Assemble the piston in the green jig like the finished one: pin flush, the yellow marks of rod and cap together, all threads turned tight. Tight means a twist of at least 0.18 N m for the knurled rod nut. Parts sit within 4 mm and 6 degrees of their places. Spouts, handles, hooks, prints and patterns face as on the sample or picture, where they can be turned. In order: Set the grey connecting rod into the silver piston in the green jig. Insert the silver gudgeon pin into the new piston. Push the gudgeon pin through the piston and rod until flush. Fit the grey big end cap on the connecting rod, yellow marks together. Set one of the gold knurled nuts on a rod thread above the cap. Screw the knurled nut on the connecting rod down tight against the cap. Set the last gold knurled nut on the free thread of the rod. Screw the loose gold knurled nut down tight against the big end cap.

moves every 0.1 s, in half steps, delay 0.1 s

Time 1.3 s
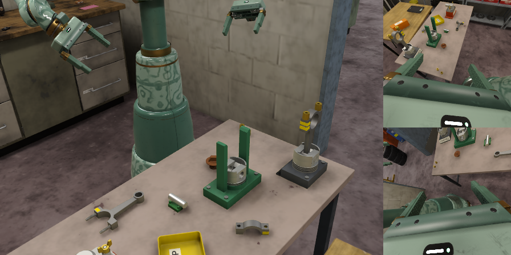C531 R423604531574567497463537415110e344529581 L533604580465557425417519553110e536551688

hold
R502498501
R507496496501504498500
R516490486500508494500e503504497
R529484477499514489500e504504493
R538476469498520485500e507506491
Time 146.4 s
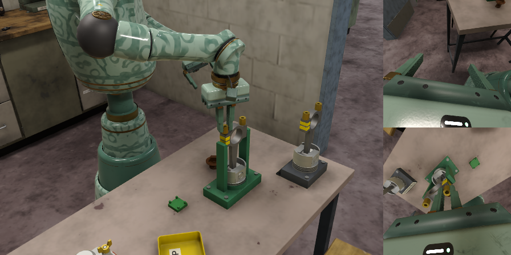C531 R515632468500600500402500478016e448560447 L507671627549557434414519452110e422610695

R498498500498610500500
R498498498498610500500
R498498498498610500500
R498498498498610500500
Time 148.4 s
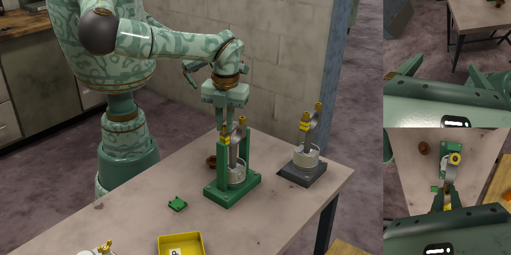C531 R515632468500600499591500460016e448558447 L507671627549557434414519452110e422610695

R500498500500500500512
hold
hold
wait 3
R498498500500492500500
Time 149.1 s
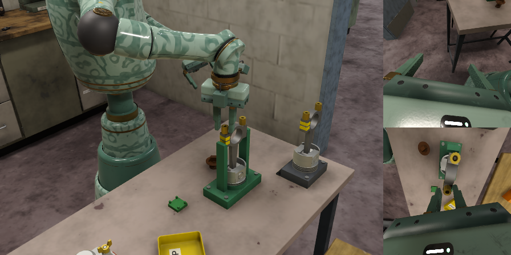C531 R515632468500600499591500460028e449558447 L506671627549557434414519452110e422610695

R498498500500454500500
R500498500500412500500
R500500500500394502500
R500500500500390502500
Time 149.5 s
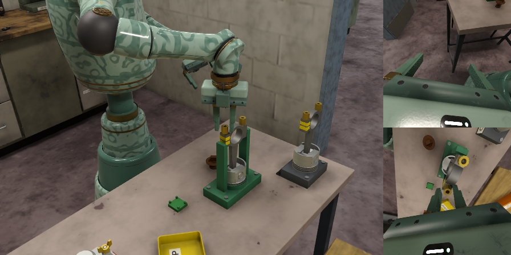C531 R515632468500600499600500502028e449558447 L506671627549557434414519452110e422610695

R500498500502390502500
R498498500502390500500
R498500500500390500500
R500500500500390502500
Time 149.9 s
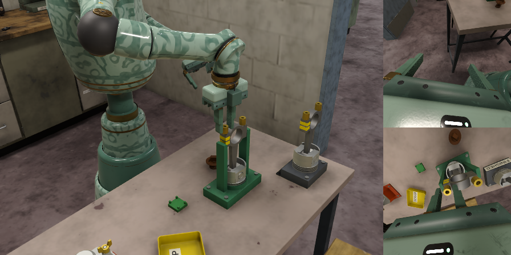C531 R515632468500600499567500574028e448558447 L506671627549557434414519452110e422610695

R500500500500390502500
R500500500500390500500
R500498500502390500500
R498498500500390502500
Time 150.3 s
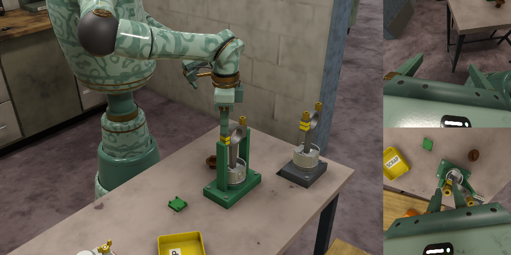C531 R515632468500600499491501600028e448559447 L506671627549557434414519452110e422610695

R500500500500392502500
R500500500500390502500
R500500500502390500500
R498498500502390500500
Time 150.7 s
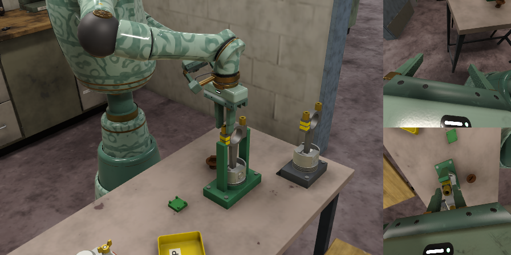C531 R515632468500600499428500569028e448559448 L506671627549557434414519452110e422610695

R498498498500390500500
R500500500500390500500
R500500500500390502500
R500500500500392502500
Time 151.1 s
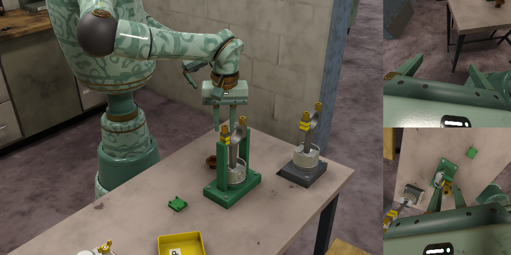C531 R515632468500600499400500494028e448559447 L506671627549557434414519452110e422610695

R500498500502392500500
R500498500502390500500
R500500500500390500500
R500500500500390500500
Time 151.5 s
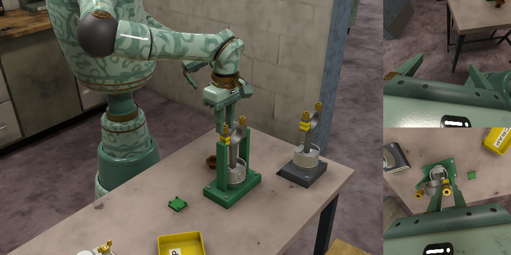C531 R515632468500600499445499417028e448560447 L506671627549557434414519452110e422610695

R500500500500390500500
R498498500500390502500
R498498500502390502500
R500500500502398502500
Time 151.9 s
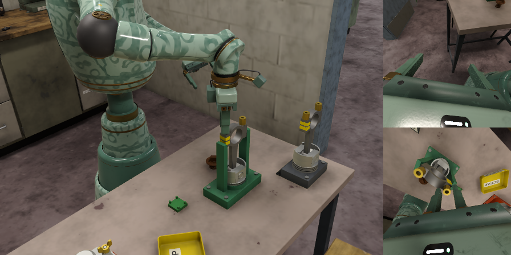C531 R515632468500600499523499403028e448560447 L506671627549557434414519452110e422610695

R500500500500436500500
hold
hold
R500500500500500500500
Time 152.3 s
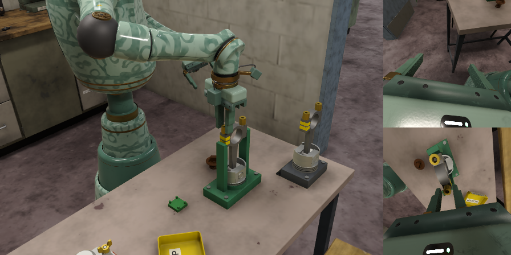C531 R515632468500600499559499419028e448560448 L506671627549557434414519452110e422610695

hold
hold
R500498500500500500473
hold
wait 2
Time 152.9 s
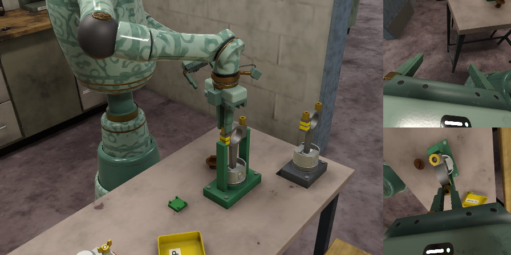C531 R515632468500600499559499419017e448560448 L506671627549557434414519452110e422610695

R498498500500508500500
R498500500500546500500
R498500500500586498500
R500500500500606498500
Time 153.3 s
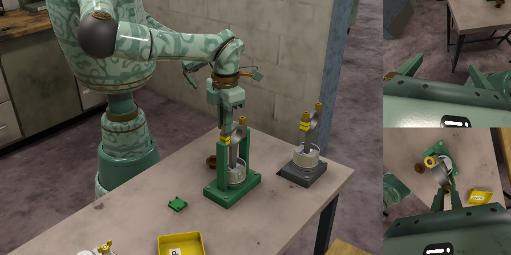C531 R515632468500600499529499404016e448560447 L506671627549557434414519452110e422610695

R500498500500610500500
R500498500500610500500
R500498500498610498500
R500498500498610498500
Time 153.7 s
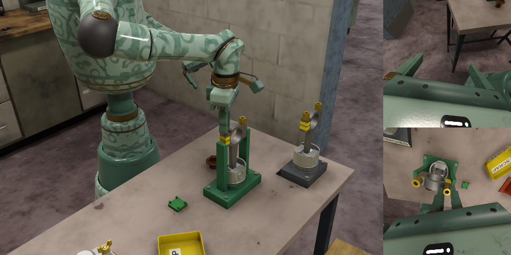C531 R515632468500600499450500414016e448560447 L507671627549557434414519452110e422610695

R500498498498610498500
R500498498498608500500
R500498498498608500500
R498498498498612498500
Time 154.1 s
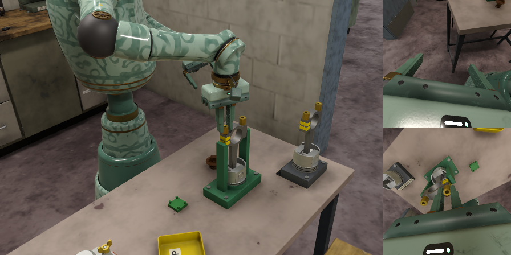C531 R515632468500600500402500478016e448560447 L507671627549557434414519452110e422610695

R498500498498610498500
R498498498498608500500
R498498498498608500500
R498498498498610500500
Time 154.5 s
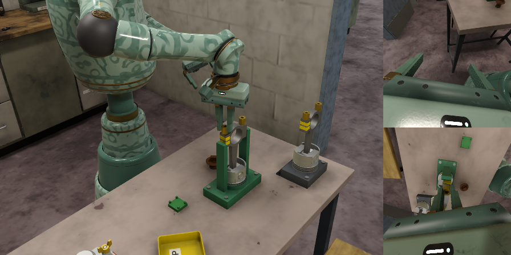C531 R515632468501600500417501556016e448559447 L507671627549557434414519452110e422610695

R498498498498612500500
R496498499498610500500
R496498499498610502500
R496498499500608502500
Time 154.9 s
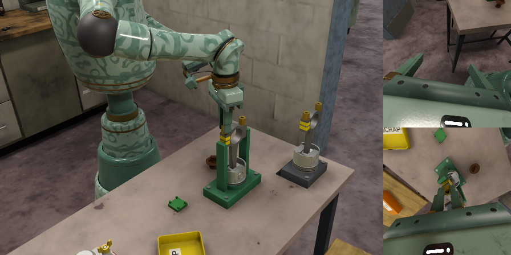C531 R515632468501600499485501599016e448559447 L507671627549557434414519452110e422610695

R496498499498610500500
R496498501498610500500
R498498500500610500500
R498498500500610500500e504492499
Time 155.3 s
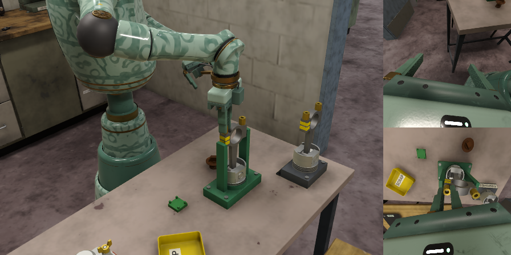C531 R515632468501600499554500584016e448559447 L507671627549557434414519452110e422610695

R498498500500610500500
R498498500500610500500
R498498500500608500500
R498498500500610500500
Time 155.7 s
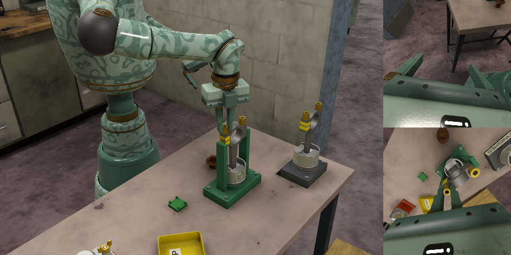C531 R515632468500600499600500508016e448558447 L507671627549557434414519452110e422610695

R498498500500604500500
R498498500500566500500
hold
hold
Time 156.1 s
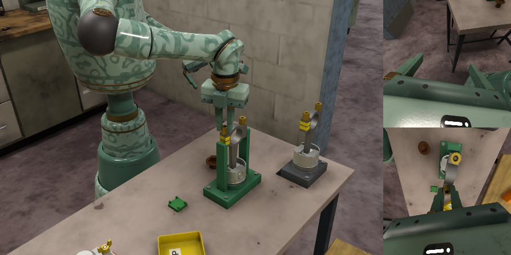C531 R515632468500600499592499460016e448558447 L507671627549557434414519452110e422610695

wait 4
R498496500
hold
hold
R498496500500500500511
hold
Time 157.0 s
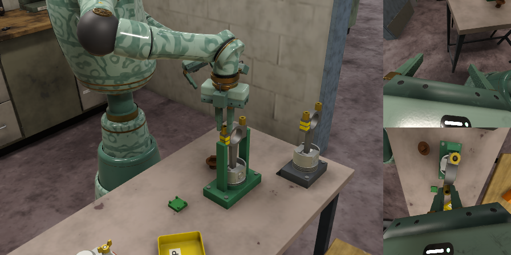C531 R515632468500600499592499460027e448558447 L507671627549557434414519452110e422610695

hold
hold
hold
hold
R498498502500476500500
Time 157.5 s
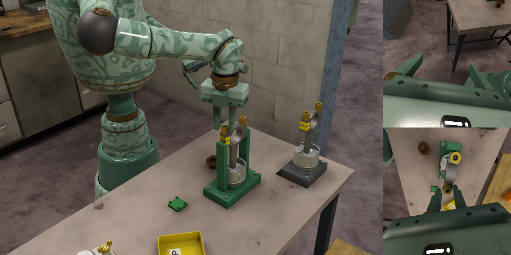C531 R515632468500600499592499460027e448558447 L506671627549557434414519452110e422610695

R498498502500434502500
R500498500500402502500
R500500500500392500500
R500500500500392500500
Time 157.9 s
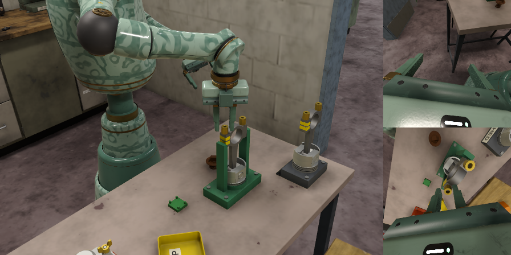C531 R515632468500600499598500521027e448558447 L507671627549557434414519452110e422610695

R500498500500390502500
R500498500502390502500
R500500500502392502500
R500500498500392500500
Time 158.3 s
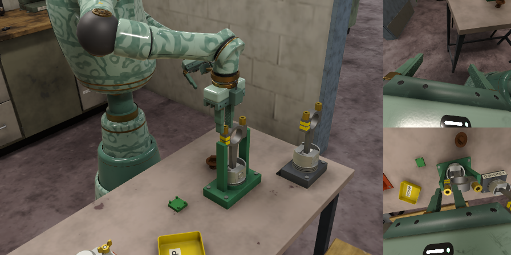C531 R515632468500600499552501586027e448559447 L506671627549557434414519452110e422610695

R498500500500392500500
R498498500500392502500
R500498500500390502500
R500500500500390500500
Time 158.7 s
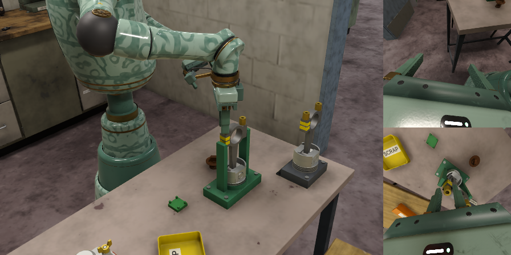C531 R515632468500600499483501599027e448559447 L506671627549557434414519452110e422610695

R500500500502390500500
R500498500500392502500
R500500500500392502500
R500500500500392500500
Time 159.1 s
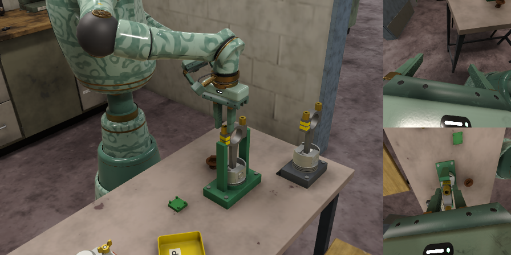C531 R515632468500600499411500546027e448559447 L506671627549557434414519452110e422610695

R498500500502392500500
R498498500502392502500
R500498500500392502500
R500500500500390500500
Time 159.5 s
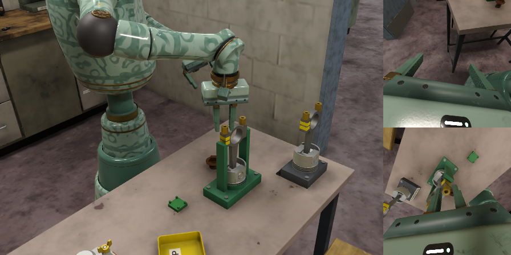C531 R515631468499600499405499468027e448559447 L506671627549557434414519452110e422610695

R500500500500390500500
R500498500502392500500
R500498500502392500500
R498500498500416500500
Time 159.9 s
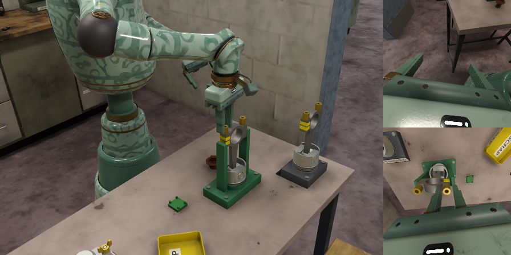C531 R515631468500600499458499409027e448559447 L506671627549557434414519452110e422610695

R498500500500458500500
hold
hold
hold
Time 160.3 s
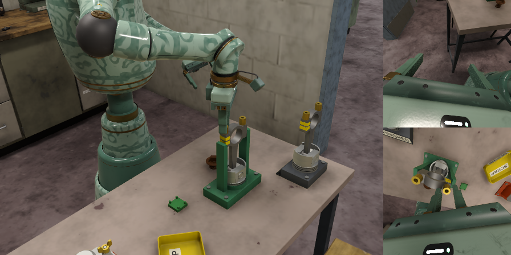C531 R515632468500600499476499403027e448559447 L506671627549557434414519452110e422610695

hold
R500500500
hold
R500500500
hold
R500500500
hold
R500500500500500500473
hold
hold
R500498502
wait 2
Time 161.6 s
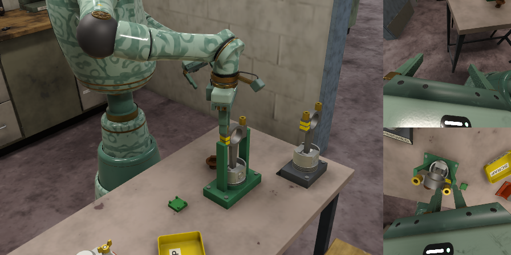C531 R515632468500600499476499403027e448560447 L506671627549557434414519452110e422610695

hold
R500500500
R500500500500524500500
R500500500500566500500
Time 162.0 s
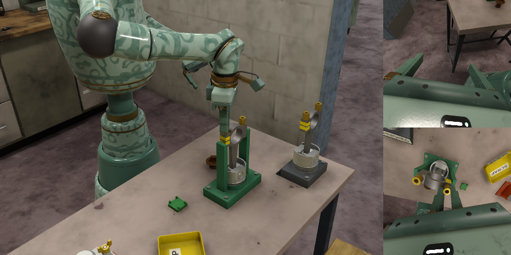C531 R515632468500600499474499404017e448560447 L506671627549557434414519452110e422610695

R500500500500594500500
R500500500498604500500
R500500500498606500500
R498500500500608498500
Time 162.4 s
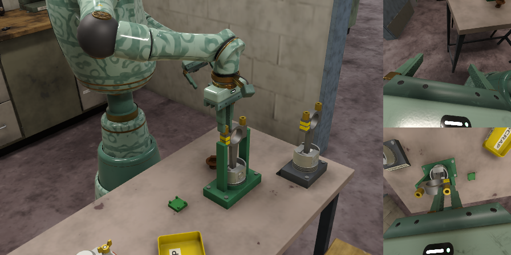C531 R515632468500600499425499434017e448560448 L506671627549557434414519452110e422610695

R498500500498608498500
R500500500498606500500
R500500498500604500500
R498500498500606500500
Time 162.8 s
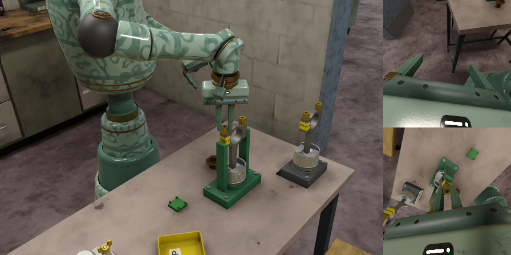C531 R515632469500600499402500518017e448560447 L506671627549557434414519452110e422610695

R498500500498608500500
R498500500498606500500
R498500498498606500500
R498500498500604500500
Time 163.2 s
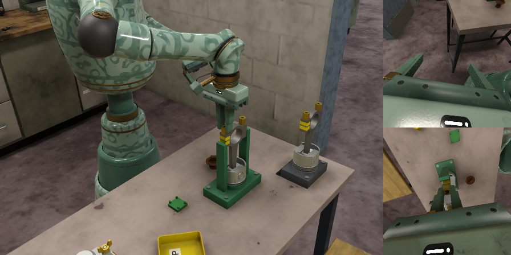C531 R515632469500600499444501583017e448559447 L506671627549557434414519452110e422610695

R498500498500606500500e502492500
R498500500500606500500
R498500498498606500500
R498500500498608500500
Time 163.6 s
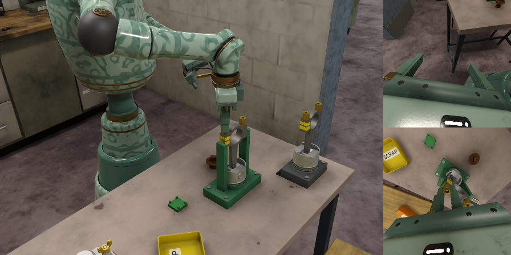C531 R515632469500600499518501598017e448559447 L506671627549557434414519452110e422610695

R502500500500610498500
R502500498500608498500
R500500498500610498500
R500500500498612500500
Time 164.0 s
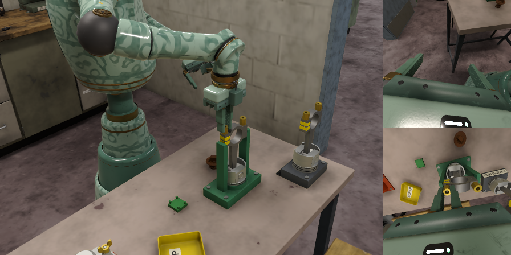C531 R515632468500600499582500557017e448558447 L506671627549557434414519452110e422610695

R500500500498588500500
R500500500500544500500
hold
hold
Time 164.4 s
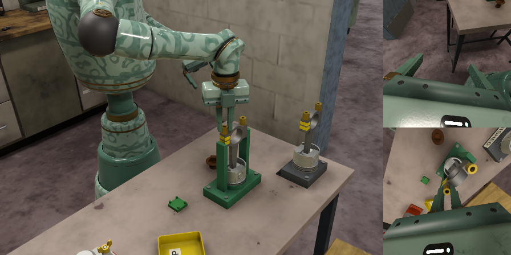C531 R515632468500600499599500511016e449559447 L506671627549557434414519452110e422610695

R500500500500500500512
hold
hold
hold
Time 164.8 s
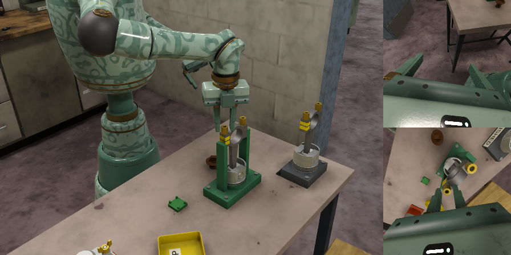C531 R515632468500600499599500511028e449559447 L506671627549557434414519452110e422610695

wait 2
R498498500500494500500
R498498500500462500500
R500498500500426500500
R500498500500410500500
